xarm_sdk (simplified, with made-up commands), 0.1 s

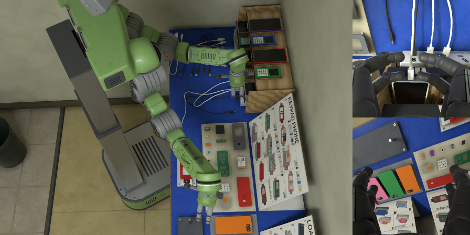R 99 -601 1006, 0 0 -100, 70 71 0, 126, tips 18 -74 147, 18 74 147, -18 74 147, -18 -74 147. L 489 -183 910, 5 -2 -100, 46 89 0, 20, tips 18 18 130, 18 -18 131, -18 -18 130, -18 18 131. Base. Camera -124 -968 2527, 17 44 -88, 88 -47 -6
right.set_servo_cartesian([98.7, -601.2, 1006.3, -179.9, 0.1, 135.4])
right.set_gripper_position(850)
right.move_thumb(18.4, -73.9, 146.7)
right.move_index(18.4, 73.7, 146.7)
right.move_middle(-18.4, 73.7, 146.7)
right.move_ring(-18.4, -73.7, 146.7)
left.set_servo_cartesian([489.5, -182.9, 910.4, 180.0, 3.0, 152.5])
left.set_gripper_position(136)
left.move_thumb(18.4, 18.2, 130.4)
left.move_index(18.4, -18.0, 130.5)
left.move_middle(-18.4, -18.3, 130.2)
left.move_ring(-18.4, 17.8, 131.1)
base.move(0.0, 0.0, 0.0)

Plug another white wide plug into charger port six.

right.set_servo_cartesian([98.5, -601.0, 1006.5, -179.9, 0.1, 135.4])
right.move_index(18.4, 73.6, 146.7)
right.move_middle(-18.4, 73.6, 146.7)
right.move_ring(-18.4, -73.6, 146.7)
left.set_servo_cartesian([482.5, -167.4, 921.6, 179.9, 2.9, 155.0])
left.set_gripper_position(163)
left.move_thumb(18.4, 20.5, 130.4)
left.move_index(18.4, -20.0, 130.5)
left.move_middle(-18.4, -20.5, 130.2)
left.move_ring(-18.4, 20.1, 129.9)
